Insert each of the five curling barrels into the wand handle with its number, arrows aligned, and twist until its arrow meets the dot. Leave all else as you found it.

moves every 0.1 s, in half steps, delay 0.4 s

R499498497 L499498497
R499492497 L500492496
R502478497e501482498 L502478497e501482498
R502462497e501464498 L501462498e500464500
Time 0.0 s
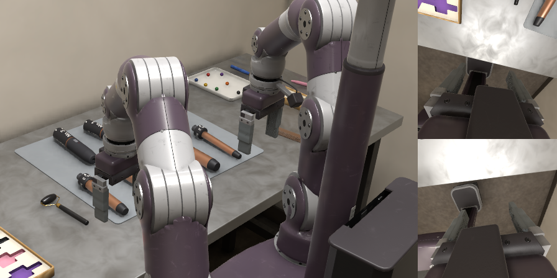C529 R544687579500600500561500579094e561595521 L476703534500600500562500578094e493610477

R500450496e501454498 L501450498e500454500
R499446497e501456498 L500448496e501454498
R499450497e501456498 L500452496e501456498
R500464496e498458503 L499464497e499460502
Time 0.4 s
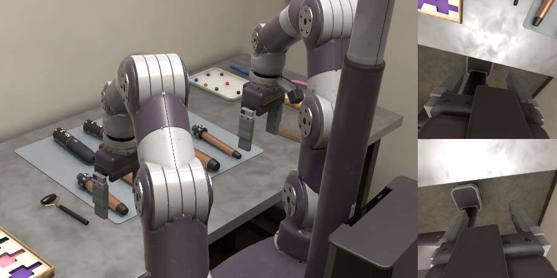C529 R544683579500600500561500579094e562594521 L476699533500600500562500578094e493608476

R502478497e499466506 L501478498e499470506
R501492498 L501492498
hold
hold
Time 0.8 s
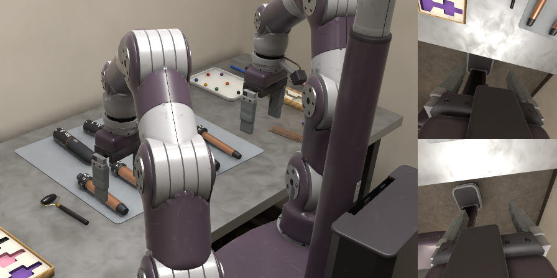C529 R544673579500600500561500579094e562585521 L476689533500600500562500578094e493599476

hold
hold
B501498500
B504493501
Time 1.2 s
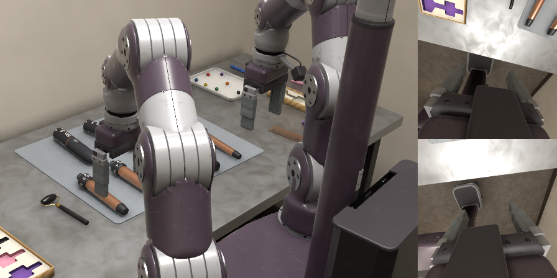C529 R544672579500600500561500579094e561581522 L476688534500600500562500578094e493595477

B508486503
B512479504
B515473505
B519466506
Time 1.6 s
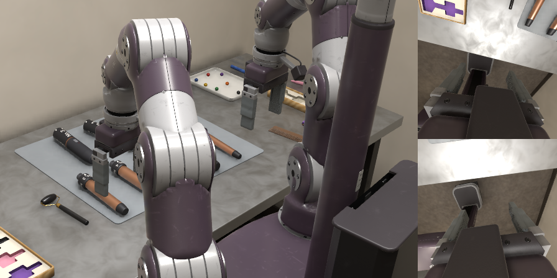C529 R544672579500600500561500579094e561581522 L476688534500600500562500578094e493595477

B523460508
B526455509
B529450509
B531446510
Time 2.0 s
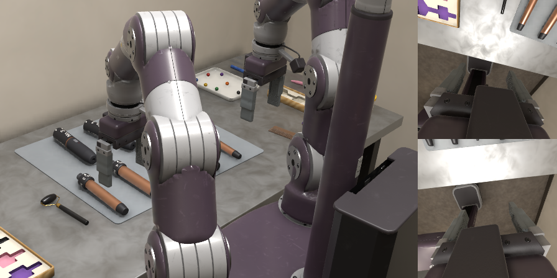C529 R545672590500600501560500580094e562581531 L477688544500600500561500579094e495595486

B533443511
B535439511
B536437512
B536437512
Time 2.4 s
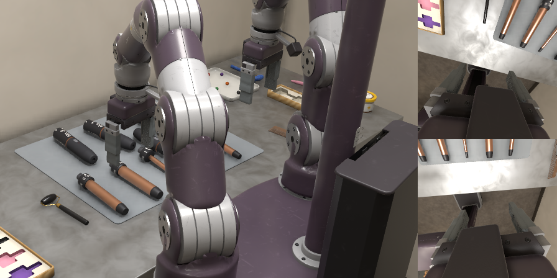C529 R544672613500600500558500581094e564581553 L478688564500600500559500581094e497595506

B536437512
B536437512
B536438512
B535441511
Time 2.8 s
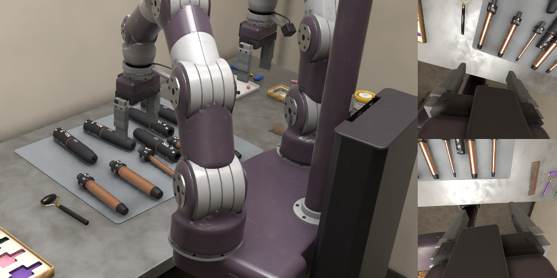C529 R543672642500600500555500583094e564581582 L478688592500600500556500583094e499595533

B533443510
B530447510
B528451509
B525457508
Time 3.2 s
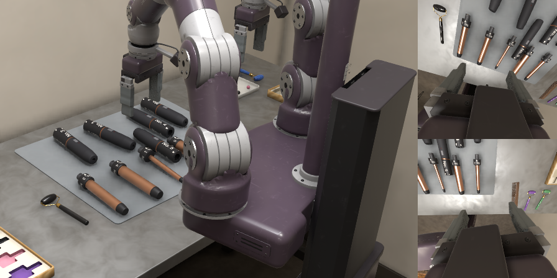C529 R541672672500600500553500585094e564581613 L478688620500600500553500585094e501595562

B522462507
B518467506
B515473505
B511480504
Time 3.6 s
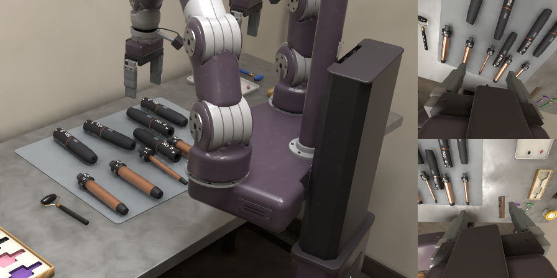C529 R539672698500600500550500587094e563580640 L477688643500600500551500586094e502595586

B507488503
hold
hold
hold
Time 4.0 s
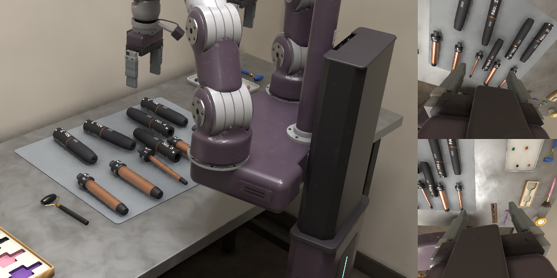C529 R537672712500600500549500587094e562580656 L476688657500600500549500587094e502595602

hold
hold
hold
hold
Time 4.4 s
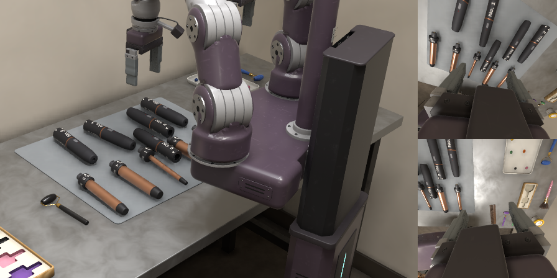C529 R536671714500600500548500588094e562580660 L475688658500600500549500587094e502595605

hold
R494504485500488500460 L497510496500500500460
R485516473500474500460 L492524498500502500460
R470534456499452497474 L485546498500504500477
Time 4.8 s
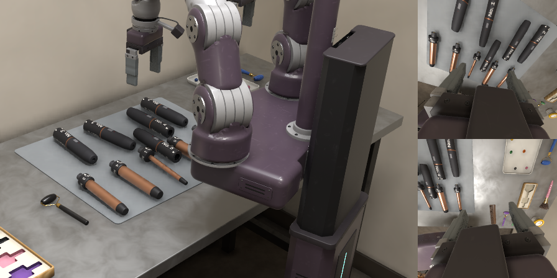C529 R536672714500600500548500588094e562581660 L476688659500600500549500587094e502595605

R455548436499432497500 L478564499502506501500
R445558421499416497500 L473580499502506501500
R442562415500408500500 L470586497502508501500
R441564412500406500500 L470588497500508500500
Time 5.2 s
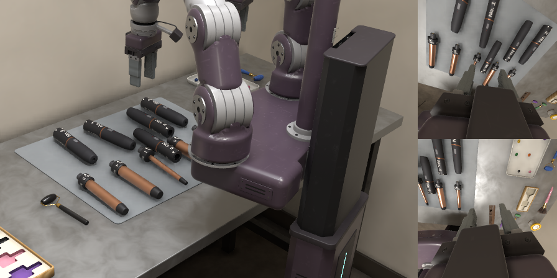C529 R534674711500600500536500593050e562581660 L474691659500600500550500587054e501596606

R441564412498406499500 L471586498502506501500
R442562415498408499500 L476572498502506501500
R446560420500412500500 L482558499
R459548434499428502500 L488538500502504501500
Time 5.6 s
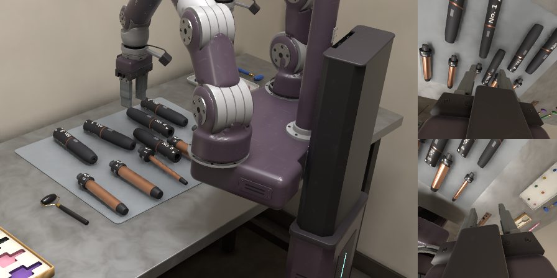C529 R522687695503600501475500597050e557582659 L468709659500600500554500584050e495604612

R470534451499450502500 L494520499
R483518472499474502500
R494506490499490502500
hold
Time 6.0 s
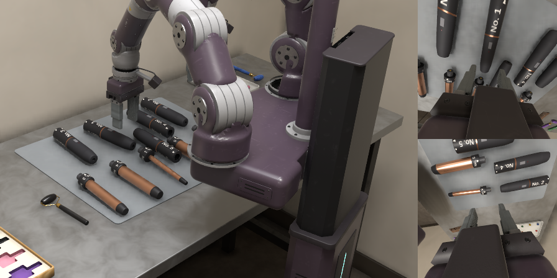C529 R510701678504600504421501562050e545586659 L464724659501600499557500582050e489615618

hold
hold
hold
R502496497 L502498497
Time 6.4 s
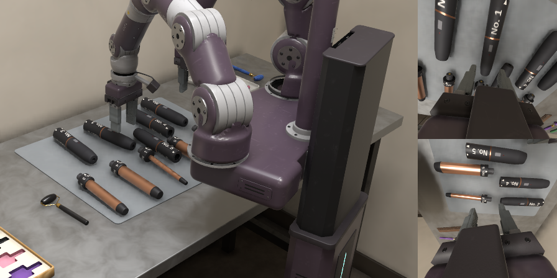C529 R507704674503600504412501547050e540588657 L463725659500600500558500581050e488617619

hold
L502498497
hold
hold
L496504500
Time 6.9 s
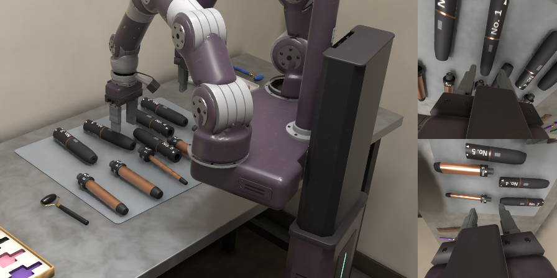C529 R507704674503600504412500548050e540588657 L463725659500600500558500581050e488617619

L492512502
L495528502
L497540501
L498546499
L499544497
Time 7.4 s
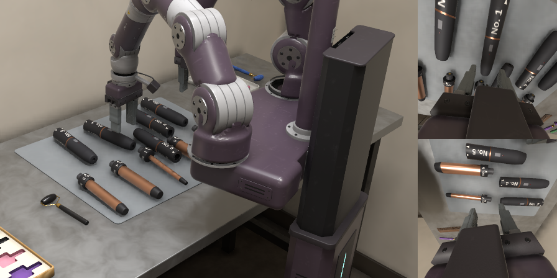C529 R507704674503600504412500548050e540588657 L463726659500600500558500581050e487617619

L501534498
L501522498
hold
hold
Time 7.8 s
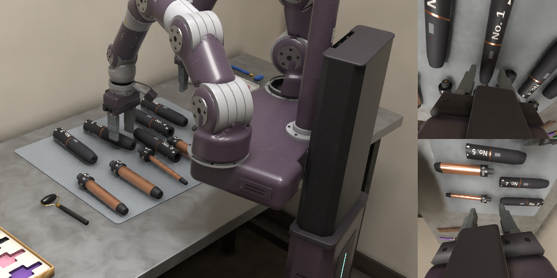C529 R507704674503600504412500548050e540588657 L461734660501600500558500581050e485624621

L501498498
hold
L501498498500500500460
L501498498500500500460
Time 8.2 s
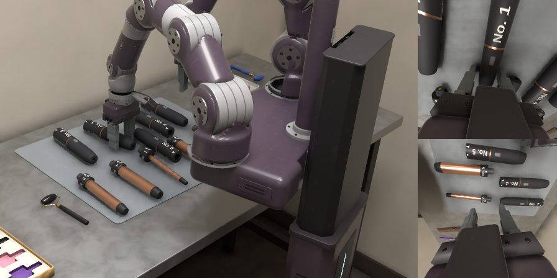C529 R507704674503600504412500548050e540588657 L461739660500600500558500581050e484628623

L501498498500500500466
hold
hold
hold
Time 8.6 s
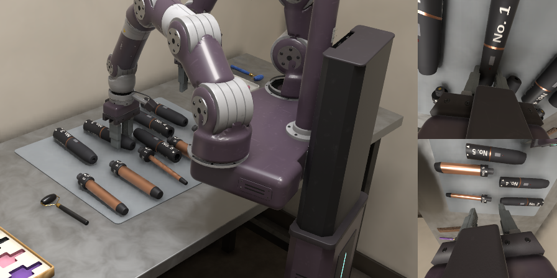C529 R507704674503600504412500548050e540588657 L461739660500600500558500581034e484628623

R493506487500490500500 L501482498
R482514474502474501500 L499464497
R467526456502452501500 L495440488502506501500
R455540438502432501500 L488424473500516500500
R443550425502416501500 L473432446500530500500
R437554419502408501500 L458452419500546500500
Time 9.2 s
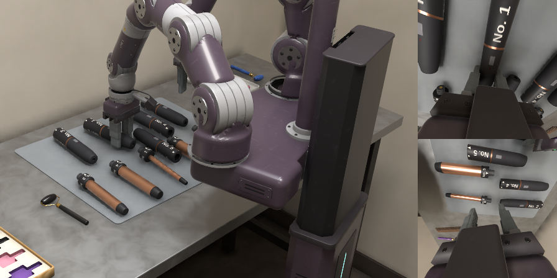C529 R506705672503600504410501543050e539589657 L461737660500600500558500581034e485627622

R437554416502406501500 L448468400499556502500
R440554418501410503500 L444476391497562501500
R449546431501424503500 L447480395497562501500
R462534449499442502500 L453484407497554501500
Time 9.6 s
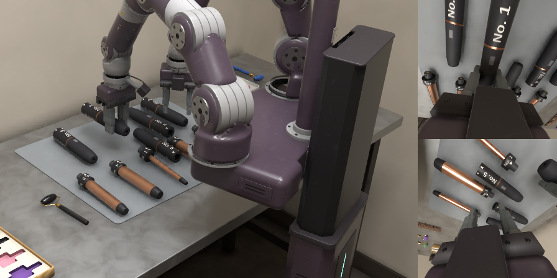C529 R496714660500600507400501492050e529594652 L457724652500600501571499571034e485616615

R478518469498464503500 L466488433497540501500
R491506488498484503500 L480492459499524502500
L492494482499512502500
hold
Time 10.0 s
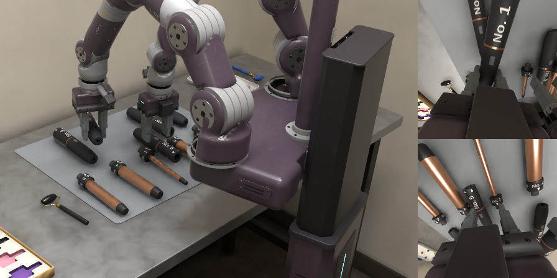C529 R484725644496600508422502437050e516604643 L445719631500600501594499534034e479609602

L503498499
hold
hold
hold
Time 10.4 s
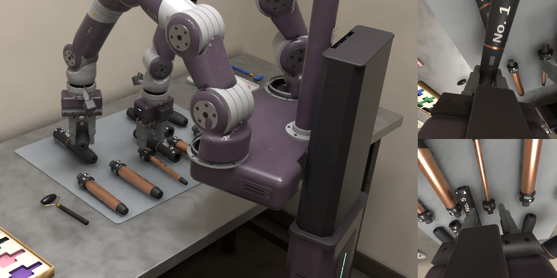C529 R482727641494600506430500428050e513606640 L441718623500600500598500519034e477607596

hold
R504500500 L503498502
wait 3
R503504495500500500495
R504514489
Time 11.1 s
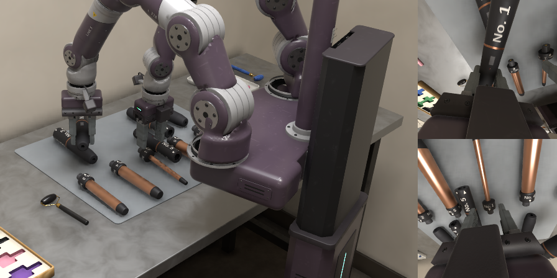C529 R482727641494600506430500429050e513606641 L441718623500600500598500519034e477607597

R503528490
R500538496
R500544500
R501542503
R502530501
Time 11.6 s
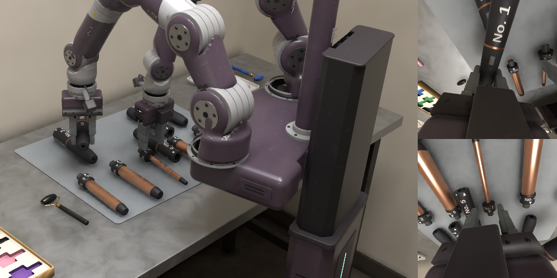C529 R482728640494600506430500429045e513608640 L441718623500600500598500519034e477607597

R502514501
R502504501
hold
hold
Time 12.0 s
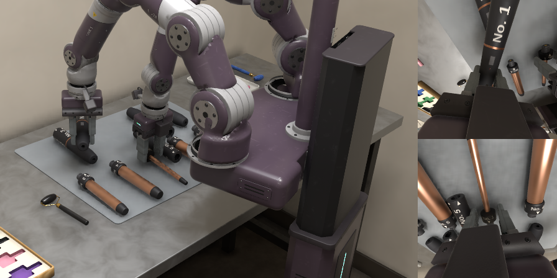C529 R482737640494600506430501429045e508615639 L441718623500600500598500519034e477607597

R503500499500500500460
R503500499500500500460
R503498499500500500466
hold
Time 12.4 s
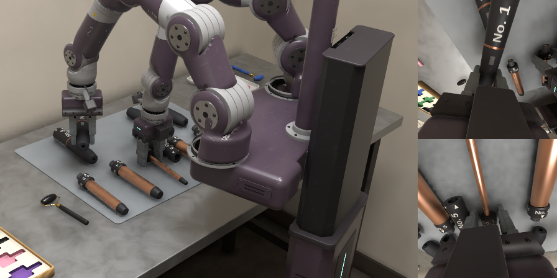C529 R482739640494600506430500429045e507617639 L441718623500600500598500519034e477607597

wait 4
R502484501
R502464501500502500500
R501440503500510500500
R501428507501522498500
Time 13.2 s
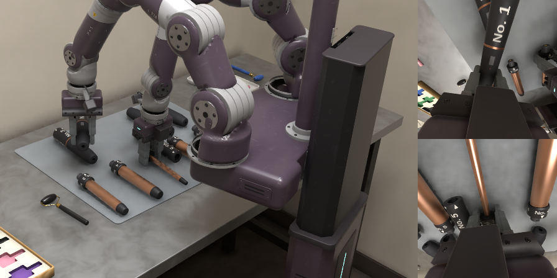C529 R482739640494600506430500429034e507617639 L441718623500600500598500519034e477607597

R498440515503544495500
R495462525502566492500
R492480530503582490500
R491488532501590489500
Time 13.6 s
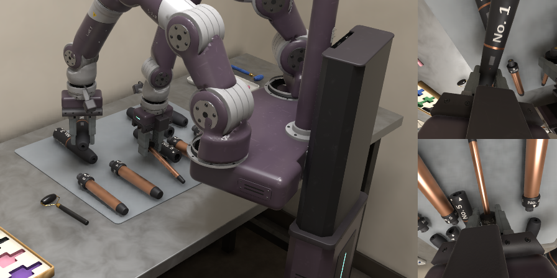C529 R481730641494600506426500432035e510611640 L441718623500600500598500519034e477607597

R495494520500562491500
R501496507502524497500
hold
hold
